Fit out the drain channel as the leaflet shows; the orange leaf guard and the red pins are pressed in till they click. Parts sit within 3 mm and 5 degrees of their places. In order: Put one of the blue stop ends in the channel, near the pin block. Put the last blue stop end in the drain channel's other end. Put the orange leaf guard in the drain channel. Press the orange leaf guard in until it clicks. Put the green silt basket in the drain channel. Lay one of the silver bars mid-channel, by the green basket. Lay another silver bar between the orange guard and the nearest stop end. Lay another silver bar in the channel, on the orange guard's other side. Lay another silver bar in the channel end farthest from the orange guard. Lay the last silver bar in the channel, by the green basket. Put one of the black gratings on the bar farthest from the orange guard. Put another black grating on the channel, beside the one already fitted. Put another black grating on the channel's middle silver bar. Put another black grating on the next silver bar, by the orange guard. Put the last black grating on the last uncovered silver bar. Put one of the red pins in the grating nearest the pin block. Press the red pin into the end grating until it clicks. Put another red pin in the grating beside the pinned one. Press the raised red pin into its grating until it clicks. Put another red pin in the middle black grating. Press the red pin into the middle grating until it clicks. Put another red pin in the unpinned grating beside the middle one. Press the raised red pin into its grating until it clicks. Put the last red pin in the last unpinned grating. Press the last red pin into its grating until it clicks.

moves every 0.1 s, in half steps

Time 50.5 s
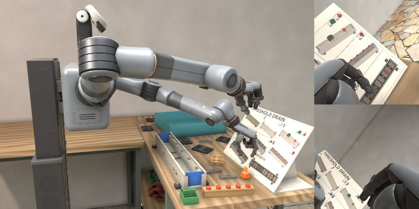C512 R581550469538587533567450555019t517529624i525565625m506564624r487540567e468507400 L598612515503600499401503513018t517477623i526430625m506456575r487460566e494552562

R499538502e500538500 L499538502e502540501
R500534500e500538500 L499532502e500536503
R500522500e499534502 L500524500e503530505
R500512500e499520502 L500512500e502518504
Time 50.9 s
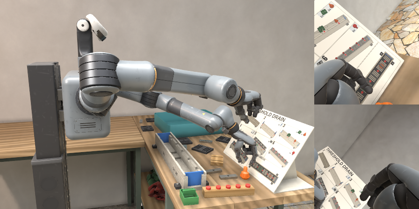C512 R581558469538586533566450555019t517529624i525565625m506564624r487540567e468515400 L598619515503600499401503513018t517477623i526430625m506456575r487460566e494559563

Re500506500
hold
R497502500
hold
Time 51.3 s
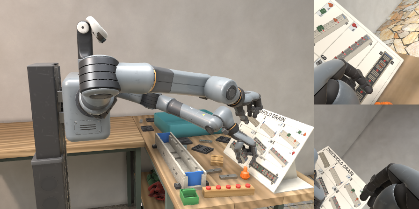C512 R581558469538586533566450555019t517529624i525565625m506564624r487540567e468516400 L598619515503600499401503513018t517477623i526430625m506456575r487460566e494560563

hold
L500504500
L500506500
L500510500e501498493
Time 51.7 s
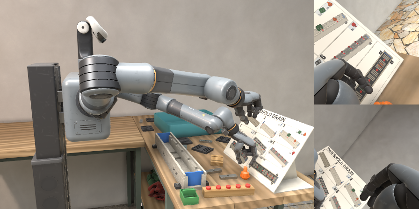C512 R581558469538587533566450555019t517529624i525565625m506564624r487540567e468516400 L598620515503600499401503513018t517477623i526430625m506456575r487460566e494560562

L500510500502500501500e501494490
L500510500e501496490
L500510500e502498491
L500510500e501496493
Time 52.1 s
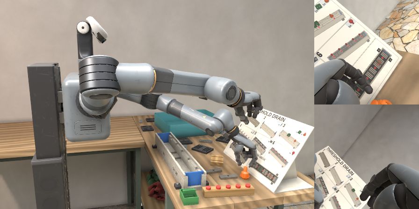C512 R581558469538587533566450555019t517529624i525565625m506564624r487540567e468516400 L599622515502600500401502513018t517477623i526430625m506456575r487460566e494560560

L500510500e499498492
L500510500e499500492
L499510502e501502493
L499510502e499502492
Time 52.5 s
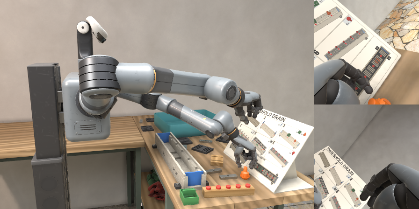C512 R581558469538587533566450555019t517529624i525565625m506564624r487540567e468516400 L599624515503600500401503513018t517477623i526430625m506456575r487460566e494559559

L500512500499500502500e498498487
L498512499
L500508500
L500506500
